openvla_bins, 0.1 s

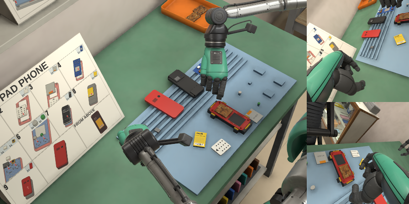R 192 -34 1436, 2 69 72, -4 72 -69, 26, tips 16 18 107, 16 75 108, 6 44 74, -10 41 66, -21 39 59. L -28 135 1231, 1 63 78, 17 77 -62, 15, tips 15 -26 124, 15 -68 125, 6 -44 75, -10 -40 66, -21 -39 60. Base. Camera 1180, -1 -63 -78

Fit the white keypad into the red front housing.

129 140 118 130 114 113 70 128 128 128 128 128 128 128 128 128 128 128 128 128 128 128 128 128 128 128 128 128 40 128 128 128 128 128 128 128 128 128 128 128 128 128 128 128 128 128 128
